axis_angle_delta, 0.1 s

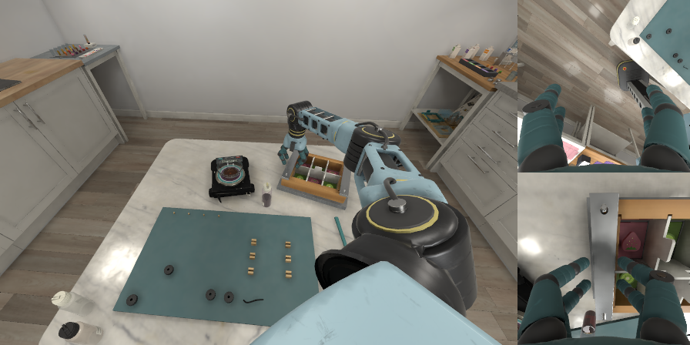R 477 -585 80, 1 -1 -100, -90 -43 0, 37, tips 18 -27 131, 19 27 131, -19 27 131, -19 -27 131. L 359 370 475, 0 0 -100, -19 -98 0, 112, tips 19 66 131, 19 -66 131, -19 -66 131, -19 66 131. Base. Head -43 46. Camera 112 -56 652, 51 -48 -71, -68 -73 0

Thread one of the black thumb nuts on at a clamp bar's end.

right position: 0.0 0.8 3.2; rotation: 0.08 0.09 0.99 2.5; gripper: 3.7; thumb: 0.0 0.1 0.0; middle: 0.0 0.0 0.0; ring: 0.0 0.0 0.0
base: 0.0 0.0 0.0
